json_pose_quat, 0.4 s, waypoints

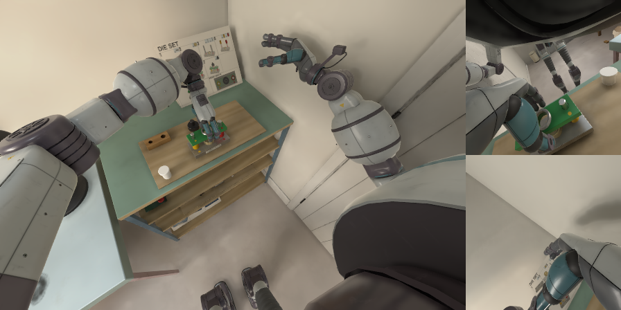R 680 -373 366, 56 83 -1, 83 -56 6, 119, tips 21 -14 152, 30 130 154, 6 130 155. L 653 -119 104, -2 0 -100, 98 18 -2, 69, tips 21 -14 153, 30 -103 155, 6 -103 155. Base. Camera 168 -28 653, 50 -22 -84, -40 -92 0
{"right": {"position": [0.680, -0.373, 0.366], "rotation": [0.313, -0.618, -0.352, -0.629], "gripper": 0.119, "thumb": [0.021, -0.014, 0.152], "index": [0.030, 0.130, 0.154], "middle": [0.006, 0.130, 0.155]}, "left": {"position": [0.653, -0.119, 0.104], "rotation": [0.005, -0.641, -0.767, 0.006], "gripper": 0.069, "thumb": [0.021, -0.014, 0.153], "index": [0.030, -0.103, 0.155], "middle": [0.006, -0.103, 0.155]}, "base": [0.000, 0.000, 0.000]}

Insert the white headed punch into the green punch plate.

{"right": {"position": [0.679, -0.373, 0.366], "rotation": [0.313, -0.618, -0.351, -0.630]}, "left": {"position": [0.651, -0.115, 0.132], "rotation": [0.004, -0.610, -0.792, 0.006], "gripper": 0.060, "thumb": [0.021, -0.021, 0.153], "index": [0.030, -0.099, 0.155], "middle": [0.006, -0.100, 0.155]}, "base": [0.001, 0.000, 0.000]}
